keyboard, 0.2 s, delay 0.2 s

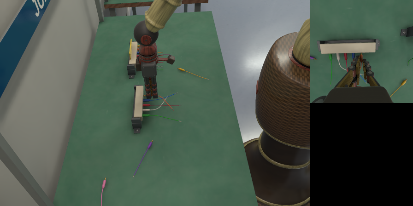R -67 819 825, 0 100 0, -1 0 100, 8. Base. Camera 879, -5 73 68, 100 7 0

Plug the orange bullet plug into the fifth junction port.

> a4 r1 x8
